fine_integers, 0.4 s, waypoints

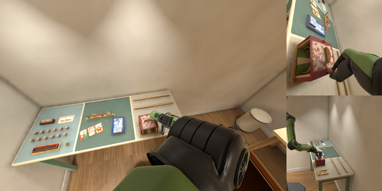R 334 -409 135, 11 -41 -90, 98 21 3, 1, tips 17 35 124, 17 57 125, 7 45 63, -10 43 56. Base. Head -43 49. Camera 107 -54 886, 48 -45 -76, -68 -73 0
33358,-40896,13499,17398,21433,-3598,83,1653,3511,12415,1654,5709,12542,673,4479,6291,-1008,4284,5553,0,0,0,-7541,8563

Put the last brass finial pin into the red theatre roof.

33422,-41037,13167,17407,21458,-3604,0,1896,5115,11884,1879,4174,11936,671,4485,6290,-1004,4240,5577,3,0,6,-7538,8563
